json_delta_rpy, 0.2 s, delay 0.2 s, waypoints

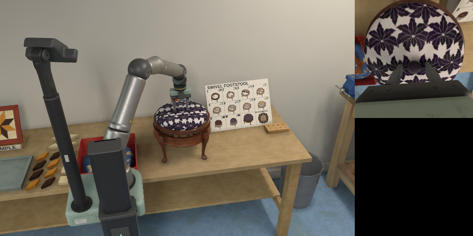R 468 -369 283, 0 0 -100, -1 -100 0, 58. Base. Camera -1109 -142 1224, 84 -11 -53, -16 -99 -5

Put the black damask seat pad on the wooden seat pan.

{"arm": {"position": {"x": -16.5, "y": -0.5, "z": 49.2}, "rotation": {"roll": 0.8, "pitch": -0.2, "yaw": 0.1}}, "base": {"forward": 0.4, "left": -0.1, "turn_left": 0.0}}
